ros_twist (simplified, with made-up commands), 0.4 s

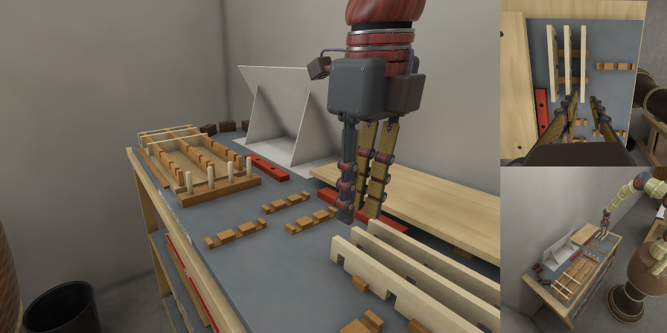R 636 -9 135, 0 1 -100, -94 -35 -1, 26. Base. Camera 432 -278 321, 21 90 -38, 97 -24 -3

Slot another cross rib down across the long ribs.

twist: {linear: {x: 0.025, y: -0.052, z: -0.083}, angular: {x: -0.01, y: 0.01, z: -0.12}}
gripper: {position: 0.026}
cmd_vel: {linear: {x: 0.000, y: 0.000}, angular: {z: 0.000}}
